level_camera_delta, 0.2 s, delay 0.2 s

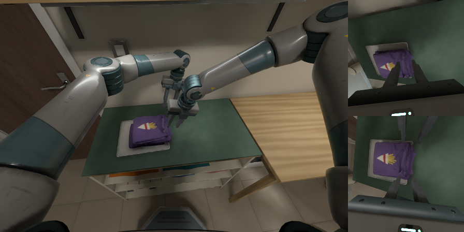R -6 516 401, -30 95 11, 95 28 16, 39. L -31 515 540, -24 95 -20, 95 28 16, 40. Base. Head 0 48. Camera 667, 0 75 67, 100 0 0

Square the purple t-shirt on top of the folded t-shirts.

R504500502501491498503 L482501495500490495500 B500500500 E500500
